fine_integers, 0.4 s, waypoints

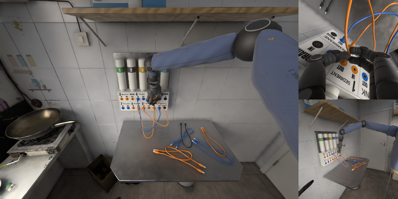R 911 58 293, 34 -5 -94, -60 75 -26, 0, tips 0 -8 156, 15 10 158, -15 12 160. Base. Head 7 31. Camera 142 8 773, 85 11 -51, 13 -99 0
91068,5849,29322,-9757,26483,-2385,0,0,-765,15599,1517,1046,15816,-1517,1210,15994,0,0,0,1303,5368

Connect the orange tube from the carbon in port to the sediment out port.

90860,5923,29157,-9694,26577,-2376,35,0,25,14916,1517,245,15330,-1517,-127,15301,50,11,4,1290,5379
